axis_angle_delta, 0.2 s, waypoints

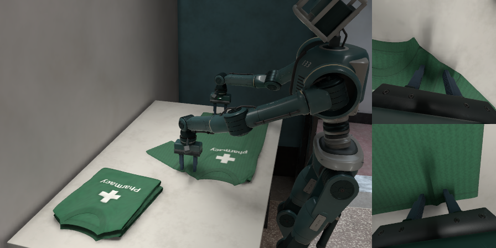R 499 -531 815, 0 -1 -100, 100 -6 0, 45. L 552 78 815, 0 0 -100, 100 -8 0, 45. Base. Camera 256 1462 1658, 20 -89 -41, -98 -21 -1

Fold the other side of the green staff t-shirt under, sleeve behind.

right position: -0.3 0.0 -0.3; rotation: -0.19 0.98 -0.02 0.6; gripper: 4.1
left position: -0.3 0.0 -0.2; rotation: 0.50 -0.86 -0.12 0.1; gripper: 4.1
base: 0.0 0.0 0.0
